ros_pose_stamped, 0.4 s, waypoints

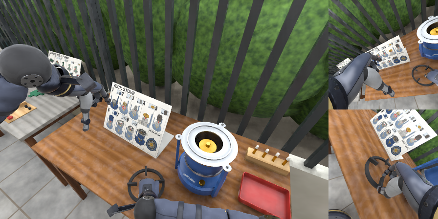R 369 171 71, 4 1 -100, 92 38 4, 20, tips 15 26 124, 15 76 126, 6 45 63, -10 42 56, -22 42 51. L 422 316 443, 0 0 -100, -100 0 0, 72, tips 15 12 123, 15 -105 124, 6 -43 74, -10 -40 66, -22 -39 60. Base. Head 16 40. Camera 132 24 762, 73 22 -65, 28 -96 0
right_pose: {position: {x: 0.3688, y: 0.1712, z: 0.0708}, orientation: {x: 0.556, y: 0.831, z: 0.017, w: 0.013}}
right_gripper: {position: 0.0199}
right_thumb: {thumb_x: 0.0153, thumb_y: 0.0256, thumb_z: 0.1241}
right_index: {index_x: 0.0153, index_y: 0.0763, index_z: 0.1256}
right_middle: {middle_x: 0.0060, middle_y: 0.0446, middle_z: 0.0631}
right_ring: {ring_x: -0.0097, ring_y: 0.0420, ring_z: 0.0560}
right_little: {little_x: -0.0221, little_y: 0.0421, little_z: 0.0506}
left_pose: {position: {x: 0.4220, y: 0.3161, z: 0.4426}, orientation: {x: 0.707, y: -0.707, z: 0.000, w: 0.000}}
left_gripper: {position: 0.0717}
left_thumb: {thumb_x: 0.0152, thumb_y: 0.0123, thumb_z: 0.1230}
left_index: {index_x: 0.0154, index_y: -0.1054, index_z: 0.1238}
left_middle: {middle_x: 0.0061, middle_y: -0.0434, middle_z: 0.0740}
left_ring: {ring_x: -0.0100, ring_y: -0.0398, ring_z: 0.0660}
left_little: {little_x: -0.0216, little_y: -0.0388, little_z: 0.0598}
base: {forward: 0.0000, left: 0.0000, turn_left: 0.000}
head: {pan: 0.286, tilt: 0.702}

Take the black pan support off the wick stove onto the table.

right_pose: {position: {x: 0.3694, y: 0.1707, z: 0.0508}, orientation: {x: 0.556, y: 0.831, z: 0.024, w: 0.018}}
right_gripper: {position: 0.0044}
right_thumb: {thumb_x: 0.0182, thumb_y: 0.0552, thumb_z: 0.1136}
right_index: {index_x: 0.0192, index_y: 0.0445, index_z: 0.1163}
right_middle: {middle_x: 0.0060, middle_y: 0.0441, middle_z: 0.0633}
right_ring: {ring_x: -0.0098, ring_y: 0.0422, ring_z: 0.0559}
right_little: {little_x: -0.0218, little_y: 0.0421, little_z: 0.0505}
left_pose: {position: {x: 0.4221, y: 0.3159, z: 0.4427}, orientation: {x: 0.707, y: -0.707, z: 0.000, w: 0.000}}
left_gripper: {position: 0.0719}
left_thumb: {thumb_x: 0.0151, thumb_y: 0.0120, thumb_z: 0.1231}
left_index: {index_x: 0.0158, index_y: -0.1057, index_z: 0.1242}
left_middle: {middle_x: 0.0061, middle_y: -0.0434, middle_z: 0.0739}
left_little: {little_x: -0.0210, little_y: -0.0388, little_z: 0.0602}
